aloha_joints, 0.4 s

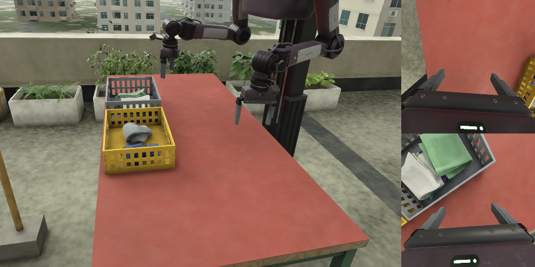R joints -15 7 4 113 4 -97 37, 381 -304 977, 4 -13 -99, -68 -73 7, 110. L joints -34 -5 5 123 10 -85 57, 292 255 946, 7 0 -100, 96 -26 7, 110. Torso joints 940. Base. Camera 931 1000 1391, -44 -77 -47, -88 48 5
[-0.585, -0.092, 0.088, 2.147, 0.182, -1.482, 1.002, 1.00, -0.259, 0.122, 0.072, 1.980, 0.063, -1.685, 0.646, 1.00, 0.940, 0.000, 0.000, 0.000]

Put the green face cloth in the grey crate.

[-0.588, -0.094, 0.088, 2.151, 0.182, -1.482, 1.001, 1.00, -0.342, 0.081, 0.107, 2.050, -0.023, -1.667, 0.697, 1.00, 0.940, 0.000, 0.000, 0.000]
